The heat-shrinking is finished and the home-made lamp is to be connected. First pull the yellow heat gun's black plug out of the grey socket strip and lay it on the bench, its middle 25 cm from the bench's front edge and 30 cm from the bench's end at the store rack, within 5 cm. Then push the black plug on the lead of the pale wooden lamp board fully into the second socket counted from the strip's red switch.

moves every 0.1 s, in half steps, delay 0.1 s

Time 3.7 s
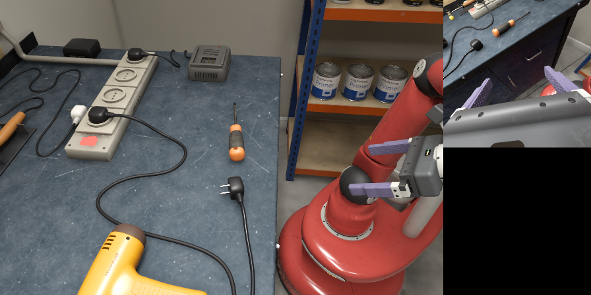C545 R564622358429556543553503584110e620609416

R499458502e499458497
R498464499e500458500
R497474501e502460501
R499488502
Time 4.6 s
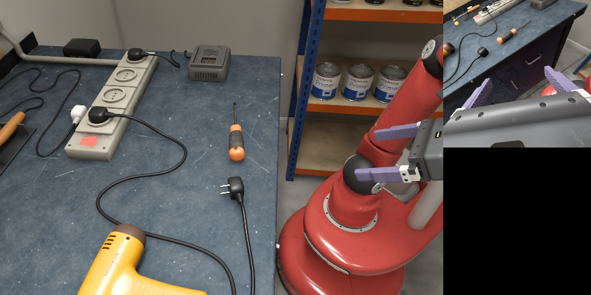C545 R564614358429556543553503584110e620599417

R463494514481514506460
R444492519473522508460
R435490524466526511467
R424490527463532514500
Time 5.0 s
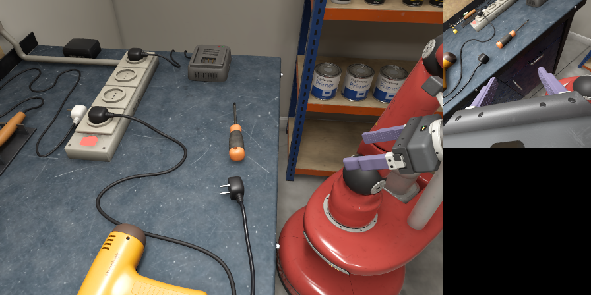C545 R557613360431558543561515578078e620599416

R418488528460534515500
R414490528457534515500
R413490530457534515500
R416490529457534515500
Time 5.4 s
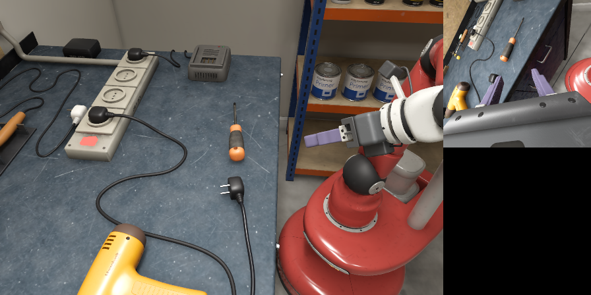C545 R538611366436564541575544549060e617599414

R416490529457536515500
R416492529457536515500
R414492528457534515500
R414494528457534515500
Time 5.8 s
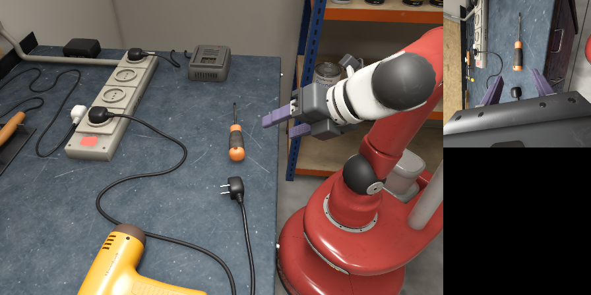C545 R523610371438569538578560517060e612598412

R414494528457534515500
R414494528457534515500
R414494528457534515500
R414496528457534515500
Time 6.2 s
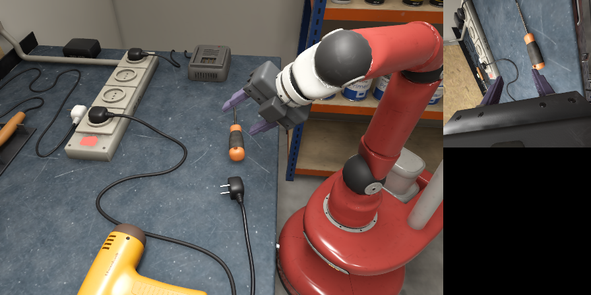C545 R504608377439573531570567477060e603597410

R416496529457536515500
R416496529457536515500
R414496528459534516500
R412498527459534516500
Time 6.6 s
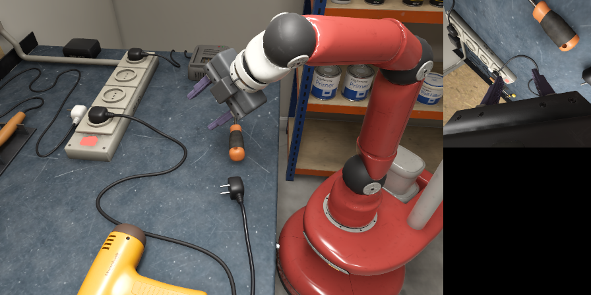C545 R486608382439575524552561441060e592597409

R414498528457534515500
R413498530457534515500
R416498529457534515500
R416498529457534515500
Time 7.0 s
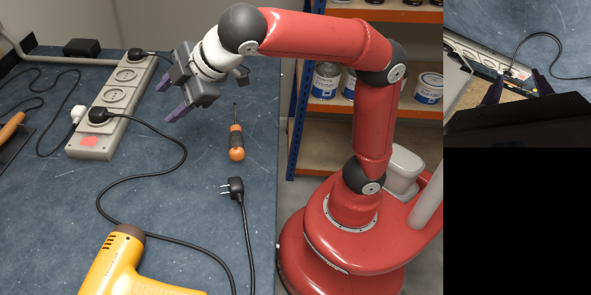C545 R465608389435574516524540412060e576599409

R416498529457534515500
R417498527460534515500
R425498525463530514500
R442498519471524511500
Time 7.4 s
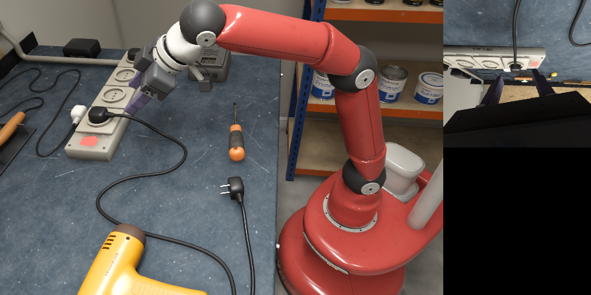C545 R448608394431572511498512401060e562604409

R463496514482516508500
R483496507491508504500
hold
hold
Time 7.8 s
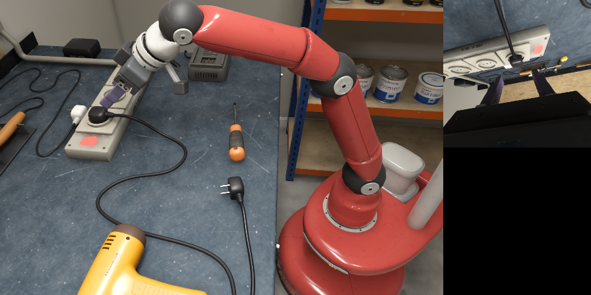C545 R440608397429570509487500401060e558606409

hold
hold
hold
R504498502
hold
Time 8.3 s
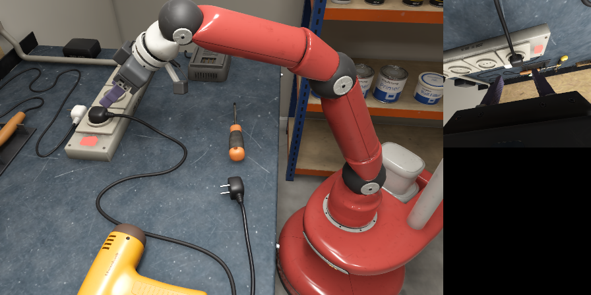C545 R440608397429570509487500401060e558606409

hold
hold
R493508501500500500494
R485520503
R472534505e484506509
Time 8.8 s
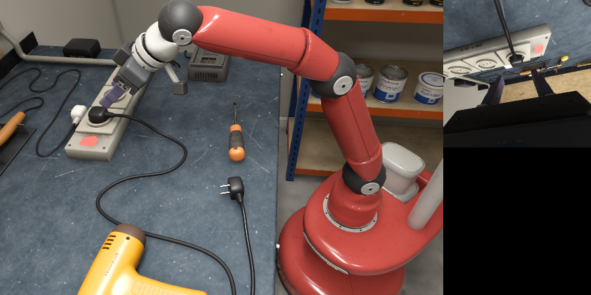C545 R439610397429570509487500401054e557606410

R467542507e481508510
R468540505e479510505
R473532504e483512502
R480524503e486510501
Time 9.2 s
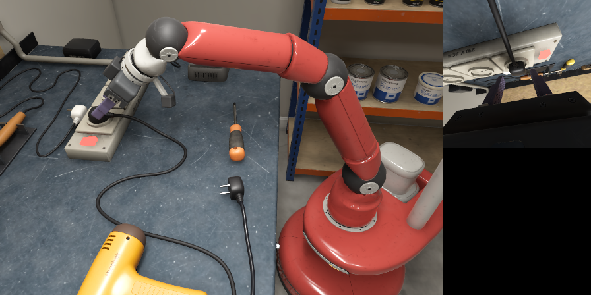C545 R432618398429570509487500401054e553608411

R485518503
R493508501
hold
hold
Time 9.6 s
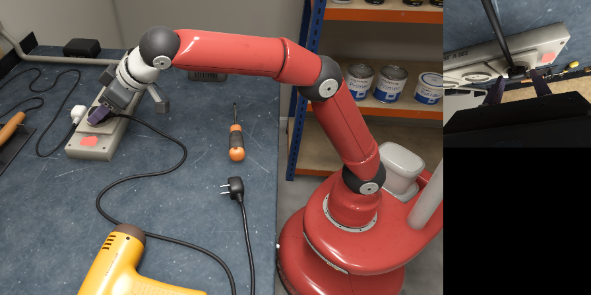C545 R430620398429570509487500401054e552609411

R504498502500500500460
R502498501500500500460
R502498501500500500460
R503498504502500501465
hold
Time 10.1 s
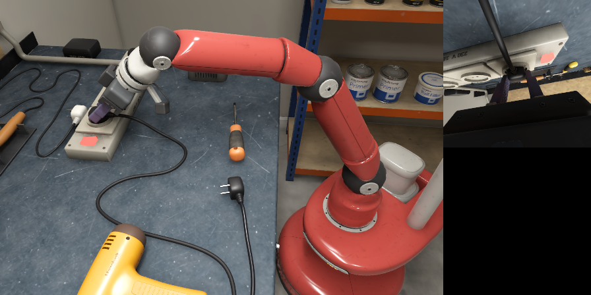C545 R430621398429570509487500401034e552609411

hold
R503490504
R503484504
R503474504
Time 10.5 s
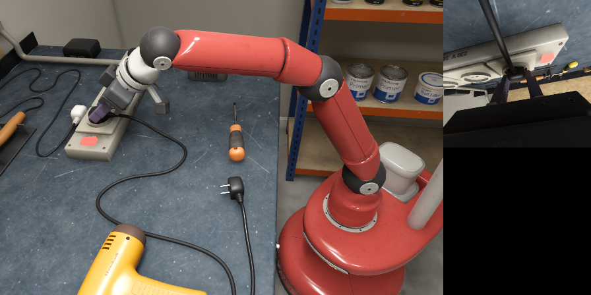C545 R430621398429570509487500401034e551609411

R503464504
R504470500
R501478498
R502484501
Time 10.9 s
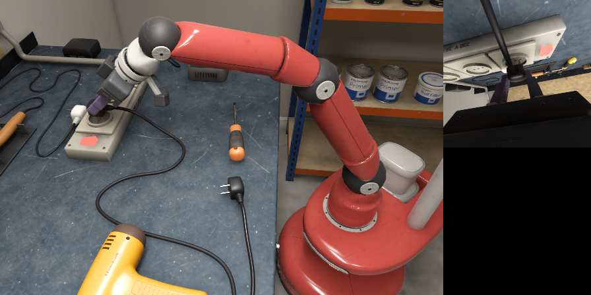C545 R430615398429569509487500401034e549610410

hold
hold
hold
R514498508496508495500
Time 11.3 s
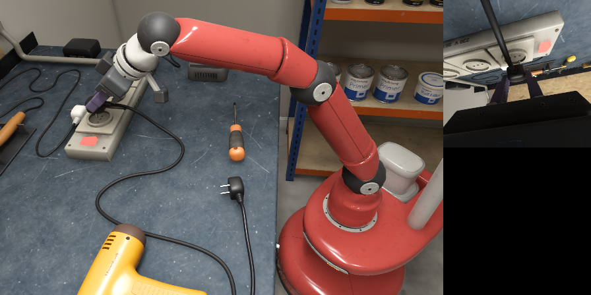C545 R430614398429569509488500401034e549611410

R529496518492518489500
R546496528488528480500
R559500534487536474500
R567504536484540471500
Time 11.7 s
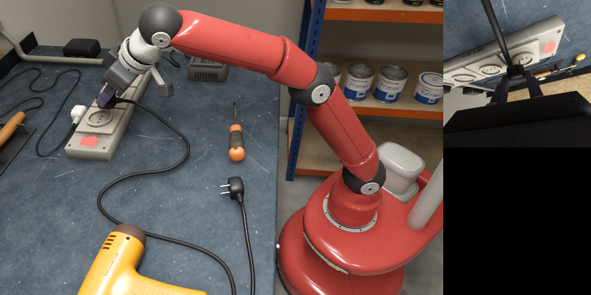C545 R438614404440579516469496405034e547612409

R572506539482542470500
R574514540482544470500
R574520540483544468500
R575530538483544468500
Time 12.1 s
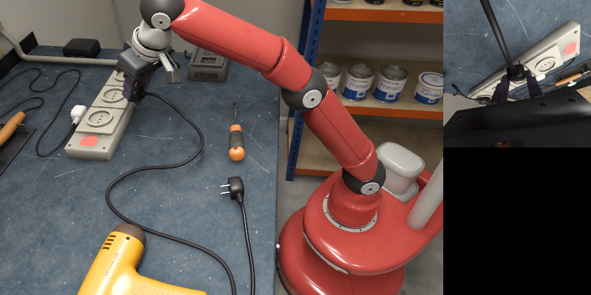C545 R451616411461590520444494417034e544614409

R571538537482542470500
R560538528486534476500
R543540521491524484500
R522536510496512491500
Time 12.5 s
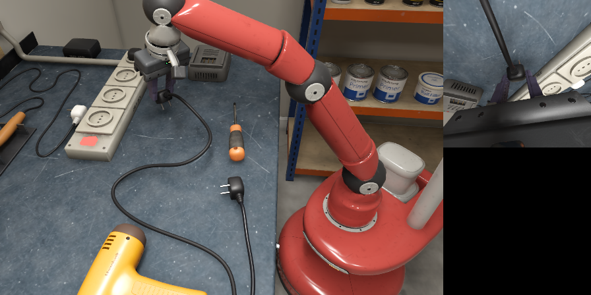C545 R463623417484597517423498436034e547612413

R510528503497504496516
R503514499
R503504499
hold
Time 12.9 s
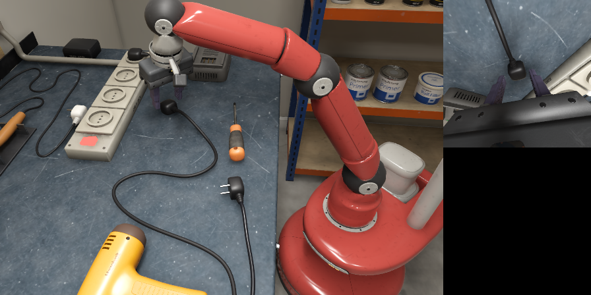C545 R465629418487598516421500439050e551609414

hold
hold
R506480497500498500500
R513462489504496500473
R524460472516486500500
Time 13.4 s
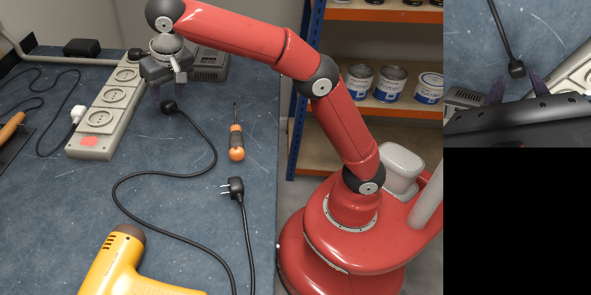C545 R466625417487598517422500438049e550610413

R537468457528474499500
R548476446535466499500
R549484443538462498500
R547490443539462499500
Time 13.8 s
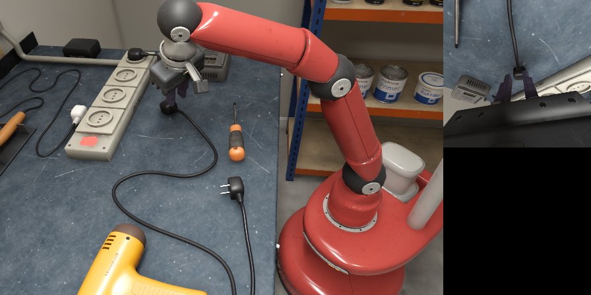C545 R475620407482592536438517424023e561604407

R547490443539462499500
R546488445539462499500
R544490444539462499500
R542490443539464496500
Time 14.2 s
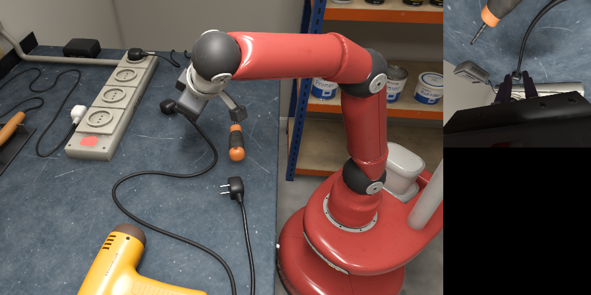C545 R484618395470578554460541418023e574600403

R542490443539464496500
R541492445538462498500
R541492445539462499500
R540492444539462499500
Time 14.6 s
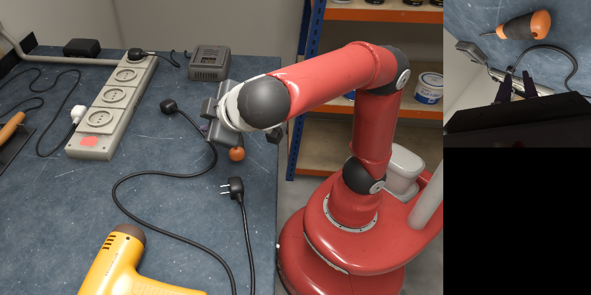C545 R493616382455562564483565426023e582599403

R538494443538464498500
R539496446538464498500
R536496447538462498500
R537496445538462498500
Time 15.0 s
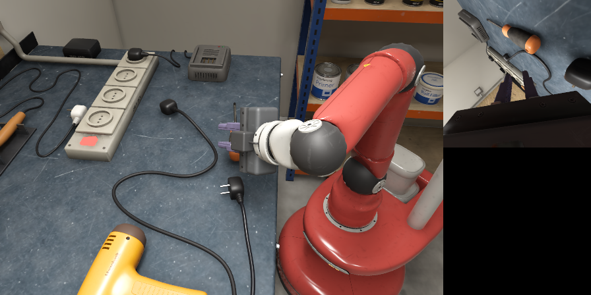C545 R501616370437544564502584445023e588598403

R537496445539462499500
R536500442539464499500
R539502441538464498500
R543510437531468497500
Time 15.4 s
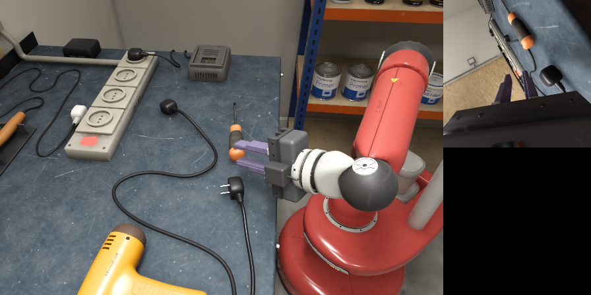C545 R509616357421527555514595473023e592597404

R544518435526474498500
R536522447519484499500
R524516468510490499500
R512508486
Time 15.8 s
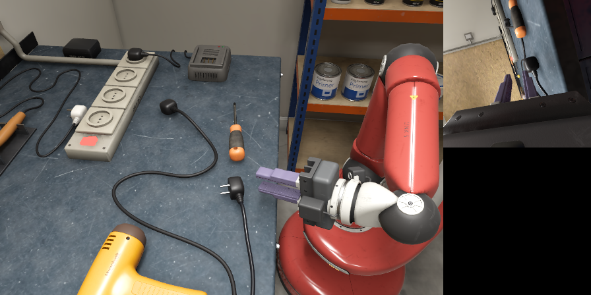C545 R516619347415521548518598489023e592597402

hold
hold
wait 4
R498498504
hold
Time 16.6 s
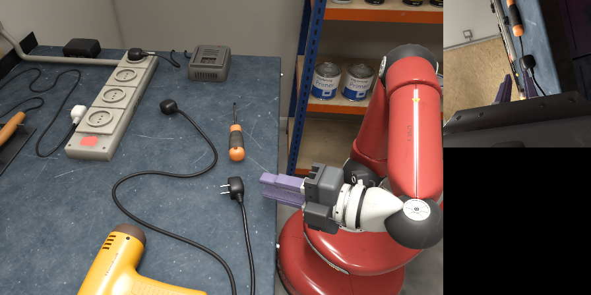C545 R517620345414521547518598490023e592598401

hold
hold
R494512503
R486526504
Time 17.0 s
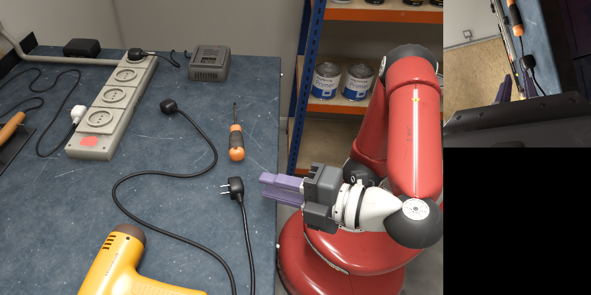C545 R516620346414521547518598490023e592598401

R478538502
R474540502
R472532501500502500500
R472518501
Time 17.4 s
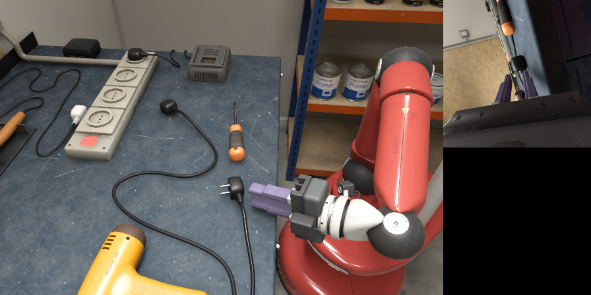C545 R511629346415521548518598490023e588598399

R474506502
R477502504
hold
R496500503
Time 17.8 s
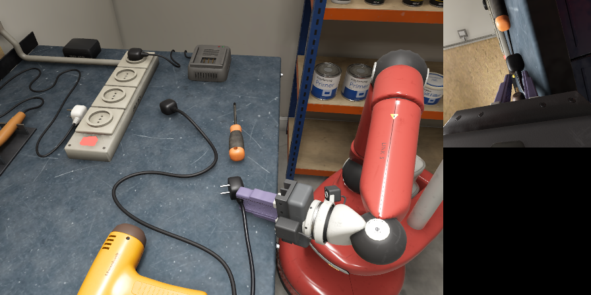C545 R506630345415521548518598490023e586599397

hold
R501498503500500500477
hold
hold
hold
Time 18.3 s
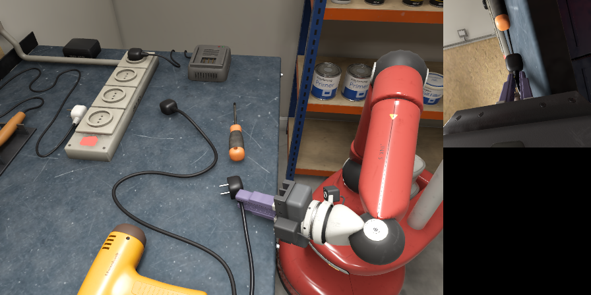C545 R506630345415521548518598490011e586599397

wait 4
R501486503
R501472503
R501458503
R499452502
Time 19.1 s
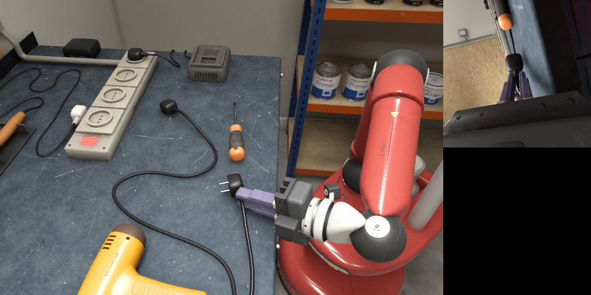C545 R506626345415521548518598490011e587598398

R499458502
R501470503
R501484503
hold
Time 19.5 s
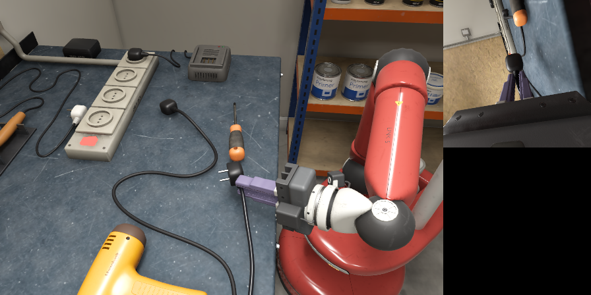C545 R506619345415521548519598490011e588598399

hold
hold
R490488515505494496500
R475476530513488489500
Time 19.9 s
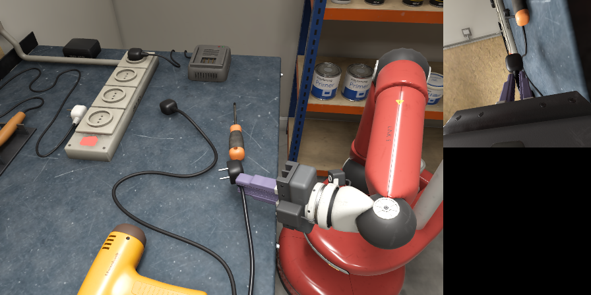C545 R505618346414521547520598492011e588598400

R459466546521480482500
R448462554526476478500
R443462562530472473500
R441466566533470473500
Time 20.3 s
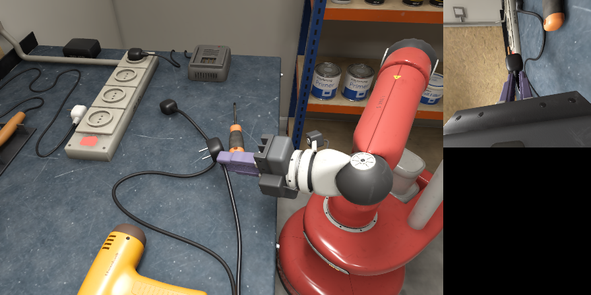C545 R495611356411527537535593514011e596597407

R440470568533468473500
R440476568534468471500
R441482566534470471500
R442488564535470473500
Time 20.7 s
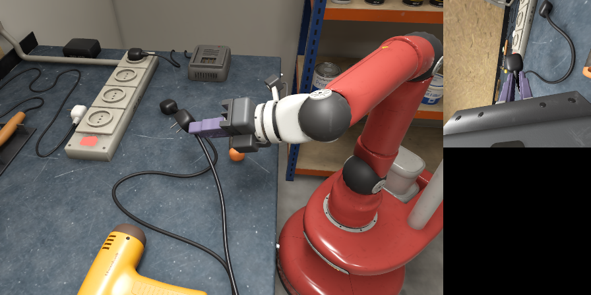C545 R483606370411539525546577544011e600597412

R444494565535470473500
R444496565534468471500
R447500564534468471500
R447502564536470472500
